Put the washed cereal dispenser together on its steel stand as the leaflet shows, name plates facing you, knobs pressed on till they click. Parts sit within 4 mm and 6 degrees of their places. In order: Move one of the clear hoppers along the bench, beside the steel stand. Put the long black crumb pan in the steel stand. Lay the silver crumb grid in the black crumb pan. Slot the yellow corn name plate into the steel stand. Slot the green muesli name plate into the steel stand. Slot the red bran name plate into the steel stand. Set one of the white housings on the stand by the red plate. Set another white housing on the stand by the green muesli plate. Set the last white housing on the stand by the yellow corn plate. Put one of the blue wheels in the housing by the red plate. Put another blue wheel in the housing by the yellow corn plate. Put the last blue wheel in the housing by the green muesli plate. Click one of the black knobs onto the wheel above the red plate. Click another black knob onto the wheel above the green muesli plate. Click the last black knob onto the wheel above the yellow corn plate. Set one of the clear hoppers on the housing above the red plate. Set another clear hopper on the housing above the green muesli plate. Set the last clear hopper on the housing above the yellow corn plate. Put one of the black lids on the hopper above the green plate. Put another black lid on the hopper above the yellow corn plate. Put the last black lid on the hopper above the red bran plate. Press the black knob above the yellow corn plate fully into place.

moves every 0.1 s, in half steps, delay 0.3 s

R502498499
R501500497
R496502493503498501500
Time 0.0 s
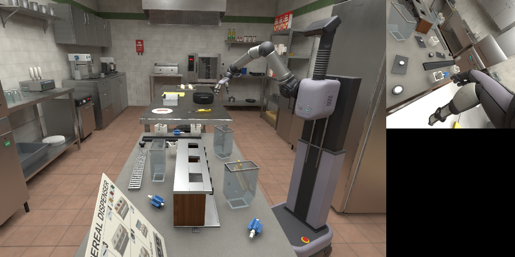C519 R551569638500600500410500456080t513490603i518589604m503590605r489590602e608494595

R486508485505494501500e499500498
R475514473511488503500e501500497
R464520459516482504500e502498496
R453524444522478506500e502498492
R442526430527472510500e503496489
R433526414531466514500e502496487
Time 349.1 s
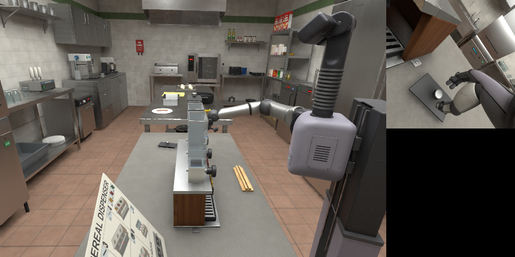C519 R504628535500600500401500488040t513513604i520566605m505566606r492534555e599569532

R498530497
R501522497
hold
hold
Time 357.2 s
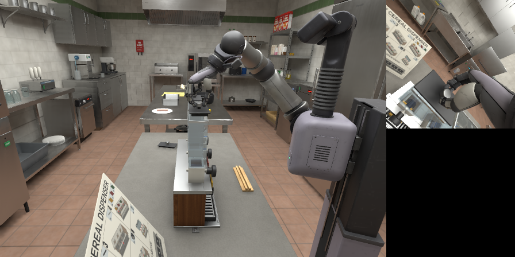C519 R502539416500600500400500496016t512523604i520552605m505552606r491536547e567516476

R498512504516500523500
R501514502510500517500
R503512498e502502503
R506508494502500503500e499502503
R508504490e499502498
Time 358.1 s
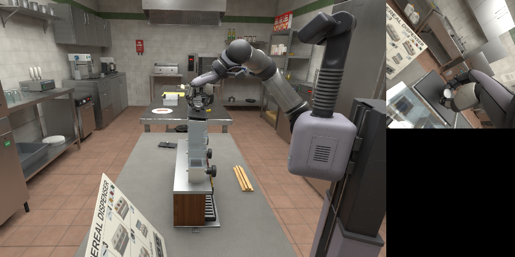C519 R501542416488599508401488496016t512523604i520552605m505552606r491536547e570515477

R494506501493500483500
R493506504494500485500
R493504504495500487500
R495502503t502514496
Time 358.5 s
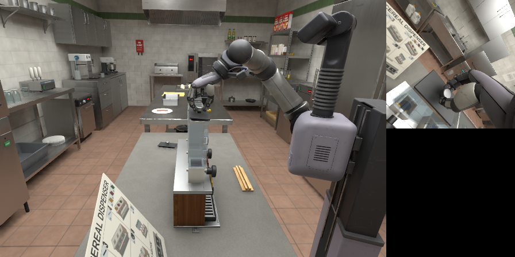C519 R502543415491599506400491496016t512523604i520552605m505552606r491536547e569515477

hold
R500500500
hold
hold
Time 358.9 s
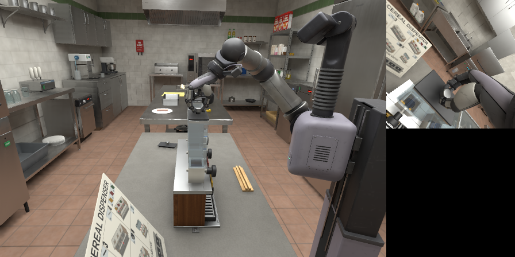C519 R501544416499600503400499497016t512523604i520552605m505552606r491536547e567517477

hold
Rt500507498i500497499m500496498
Rt499500500i500499500m500499500
Rt500499500i500502500m500502500
Rt500498500i500503500m500503500
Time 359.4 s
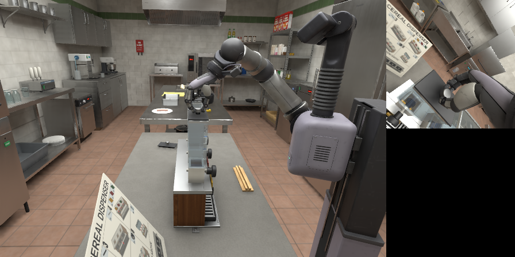C519 R501544416499600503400499497016t513523604i520552605m505552606r491536547e567517477

Rt500497500i500504500m500504500
Rt500493500i500509500m500510500r500499502
Ri500509500r500499504
Rt500497500m500506499r500499504
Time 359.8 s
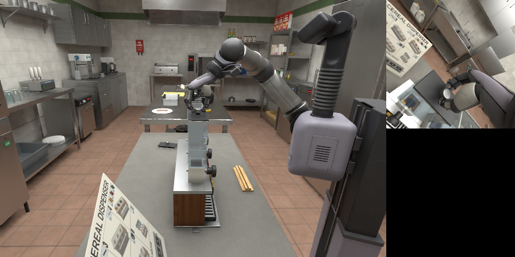C519 R501544416499600503400499497021t512520605i520554605m506554606r491536547e567517477

Rr500499505
Rr500499505
hold
hold
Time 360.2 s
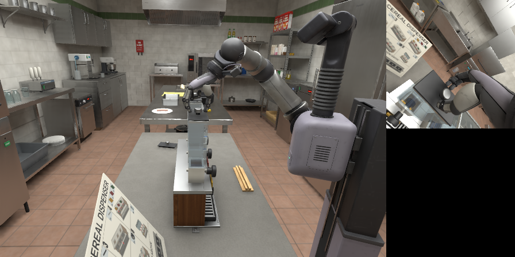C519 R501544416499600503400499497036t512514605i520563605m506563605r491535551e567517477

R501480497
R502462499
R502446499
R502444499
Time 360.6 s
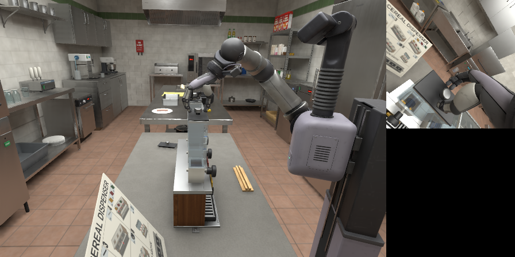C519 R501544416499600503400499497036t512515605i520564605m506563605r491534555e567517477

R501458497
hold
hold
R500496500
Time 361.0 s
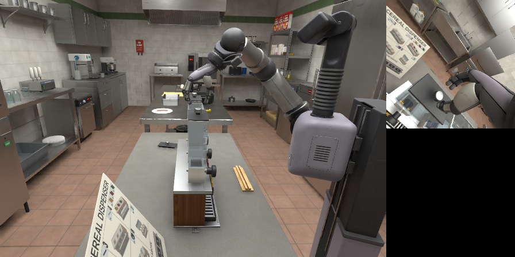C519 R501536416499600503400499497036t512515605i520564605m506563605r491534555e568515474

hold
hold
B501497503
B503487513
B506473527
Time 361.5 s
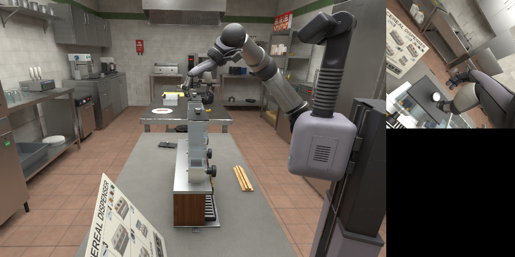C519 R501534416499600503400499497036t512515605i520564605m506563605r491534555e569515473

B509459541
B512449551
B514442558
B515438562
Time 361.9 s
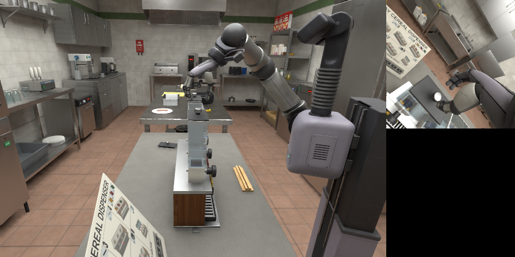C519 R502534415499600503400499493036t512515605i520564605m506563605r491534555e567515476

B515439562
B514443558
B512451550
B509461540
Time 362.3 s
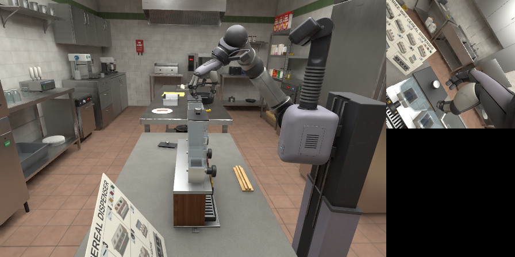C519 R506534423498600503403499475036t512515605i520564605m506563605r491534555e561515491

B506475526
B503489512
hold
hold
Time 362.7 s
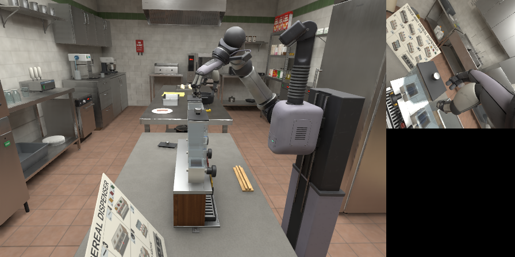C519 R508534428498600502407499462036t512515605i520564605m506563605r491534555e553515503

hold
hold
hold
hold
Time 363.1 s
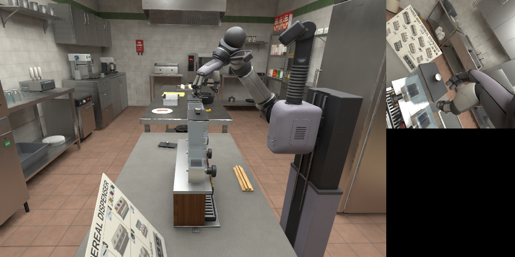C519 R508534427498600503408499461036t512515605i520564605m506563605r491534555e551515504

hold
hold
hold
R493500523500506500500t500498500i500502500m500502500
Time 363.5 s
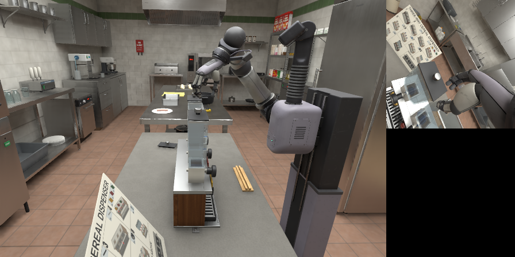C519 R508534427498600502408499461036t512515605i520564605m506563605r491534555e551515505

R485500549500512500500
R470498587500520500500
R460498617500526500500e499502584
R452498642500532500500e500506598
R446500657500534500500e503512603
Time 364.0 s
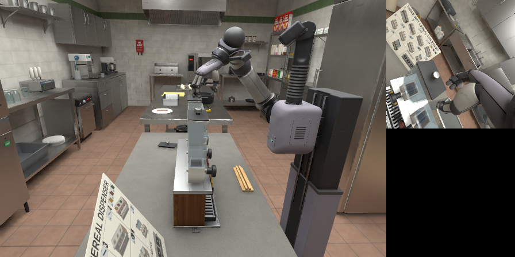C519 R507534430498600502407499464039t512513605i520565605m506565605r491534555e551514507

R441500665500536500500e509514602
R442500666499538498500e513516597
R442498669499540498500e515518589
R444498668500540500500e514520580
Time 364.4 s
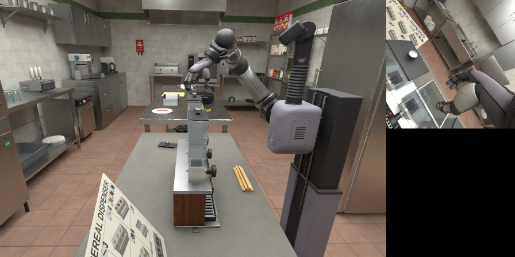C519 R500534450498600502402499478040t512513605i520565605m506565605r491534555e551515521

R442498669500538500500e515524572
R441500667500538500500e514524564
R441504667500538500500e512524556
R444510665502538499500e511526549
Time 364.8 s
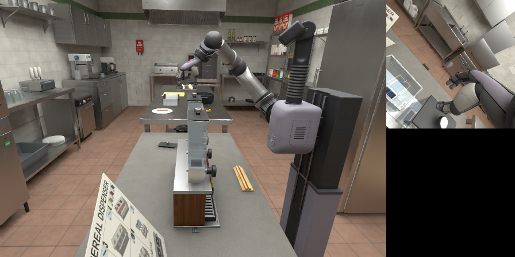C519 R491534477500600501400500499040t512513605i520565605m506565605r491534555e553518536

R444526661502538499500e507530547
R447548654500538500500e502536547
R451578641500538500500e502544550
R458604625501538502500e500550551
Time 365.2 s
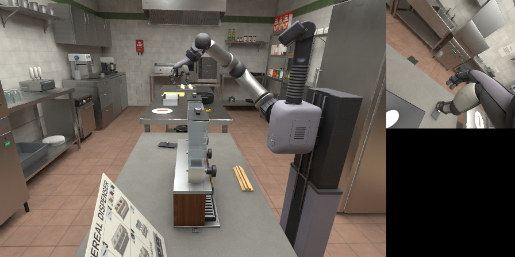C519 R482534500500600501401500517040t512513605i520566605m506565605r491534555e555522545

R462628606501538502500
R469644590501538502500
R473654581500538500500
R475658575500538500500e489556529
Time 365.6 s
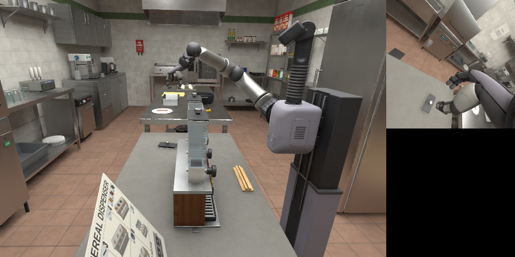C519 R473545527501600501408500539040t512513605i520566605m506565605r491534555e556528553

R475658575500538500500e485558523
R475658575500538500500e481558516
R475658575500538500500e476558507
R476658574501538502500e469558499
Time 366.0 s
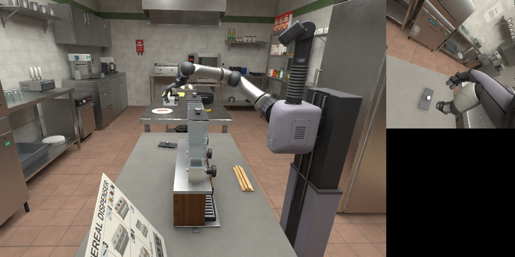C519 R468568541501600501418500558040t512513605i520566605m506565605r491534555e555536559

R475658573501538502500e464560491
R475656573501538502500e460564484
R479644566499534503500
R483626554501528502500
